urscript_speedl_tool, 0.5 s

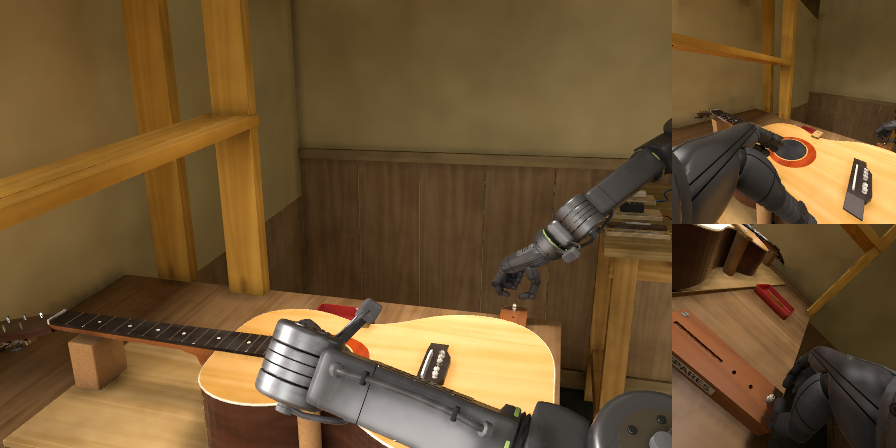R 329 555 1163, -5 100 2, -95 -6 32, 7, tips 14 26 91, 15 54 92, 6 36 62, -8 33 56, -18 32 50. L -7 403 693, 50 69 53, 61 15 -78, 81, tips 13 10 103, 18 -89 104, 3 -90 105, -11 -90 102, -24 -88 86. Base. Camera 1479, -1 32 95, 100 4 0

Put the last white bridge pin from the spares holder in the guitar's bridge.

speedl(in_tool([0.002, 0.000, 0.002, 0.00, 0.00, 0.00]), a=5) # right
rq_move(233) # right
set_thumb([0.000, 0.000, 0.000]) # right
set_index([0.000, 0.000, 0.000]) # right
set_middle([0.000, 0.000, 0.000]) # right
set_ring([0.000, 0.000, 0.000]) # right
set_little([0.000, 0.000, 0.000]) # right
speedl(in_tool([0.000, 0.000, 0.000, 0.00, 0.00, 0.00]), a=5) # left
rq_move(0) # left
set_thumb([0.000, 0.000, 0.000]) # left
set_index([0.000, 0.000, 0.000]) # left
set_middle([0.000, 0.000, 0.000]) # left
set_ring([0.000, 0.000, 0.000]) # left
set_little([0.000, 0.000, 0.000]) # left
set_base([0.000, 0.000, 0.000])
